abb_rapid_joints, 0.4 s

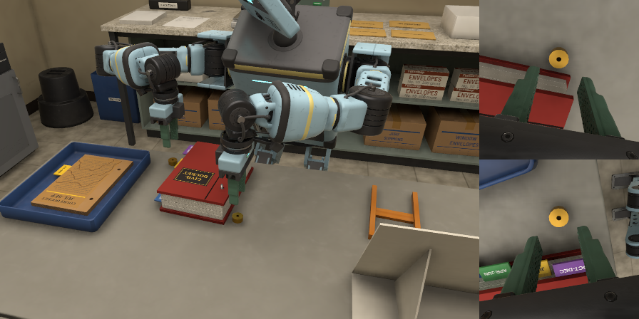R joints 131 57 -84 124 101 -99 -25, 424 -247 86, 0 0 -100, -100 -5 0, 38. L joints 129 7 -85 65 93 -98 -29, 596 20 86, 0 0 -100, 100 5 0, 41. Torso joints 318. Base. Camera 1272 280 632, -79 -30 -53, -35 94 -1
T_ROB_R: MoveAbsJ [130.9,57.1,-83.6,123.7,101.1,-98.7,-25.0], vmax, fine, tool0;
T_ROB_R: g_MoveTo 38.4;
T_ROB_L: MoveAbsJ [129.2,7.2,-85.0,65.2,93.1,-97.7,-28.8], vmax, fine, tool0;
T_ROB_L: g_MoveTo 41.4;
Set_torso [318.1];
Set_base [0.0,0.0,0.0];

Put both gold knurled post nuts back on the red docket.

T_ROB_R: MoveAbsJ [125.4,57.9,-86.3,125.2,94.6,-94.3,-25.0], vmax, fine, tool0;
T_ROB_R: g_MoveTo 35.6;
T_ROB_L: MoveAbsJ [125.2,7.8,-87.6,66.7,91.0,-93.3,-28.2], vmax, fine, tool0;
T_ROB_L: g_MoveTo 36.2;
Set_torso [321.0];
Set_base [0.0,0.1,0.0];
